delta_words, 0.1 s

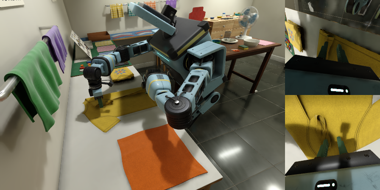R -282 534 705, 0 100 1, 34 1 -94, 30. L -3 527 832, -20 80 57, 27 60 -75, 29. Base. Camera 1349, -3 56 83, 100 5 0

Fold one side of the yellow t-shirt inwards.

R right 7 up 5 near 13 tipnear 4 tipright 2 open 4 L right 4 up 7 near 15 tipnear 4 tipright 1 open 4 B500500500
